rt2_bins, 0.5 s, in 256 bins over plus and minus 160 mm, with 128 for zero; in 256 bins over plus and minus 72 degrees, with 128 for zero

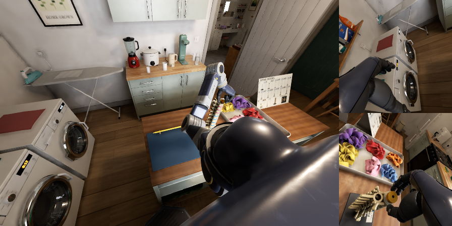R 311 -679 1174, 1 0 -100, -64 -77 0, 29, tips 16 25 124, 24 70 125, 7 69 125, -10 40 63, -22 39 57. L 495 348 1363, 0 0 -100, -100 0 0, 96, tips 15 12 123, 21 -106 124, 4 -106 125, -13 -107 122, -28 -104 102. Base. Head -40 45. Camera 95 -52 1627, 54 -46 -70, -64 -76 0

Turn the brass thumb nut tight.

0 127 125 128 128 128 228 177 128 128 128 128 128 128 128 128 128 128 128 128 128 128 129 128 128 128 128 128 128 0 128 128 128 128 128 128 128 128 128 128 128 128 128 128 128 128 128 128 128 128
